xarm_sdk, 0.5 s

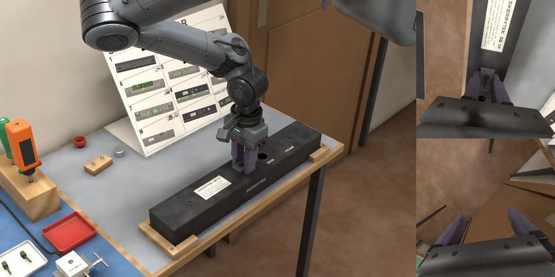R 580 -330 237, 0 0 -100, 36 93 0, 94. L 206 218 74, 0 0 -100, 96 29 0, 27. Base. Camera -614 724 835, 73 -37 -58, -45 -89 0
right.set_servo_cartesian([580.4, -330.4, 236.9, 179.9, -0.1, 159.0])
right.set_gripper_position(850)
left.set_servo_cartesian([205.7, 218.1, 73.8, 180.0, 0.2, 107.0])
left.set_gripper_position(246)
base.move(0.0, 0.0, 0.0)

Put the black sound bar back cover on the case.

right.set_servo_cartesian([580.6, -330.3, 237.1, 179.9, -0.1, 159.0])
left.set_servo_cartesian([205.8, 218.3, 76.9, 179.9, 0.1, 107.0])
left.set_gripper_position(381)
base.move(-0.3, 0.0, 0.0)
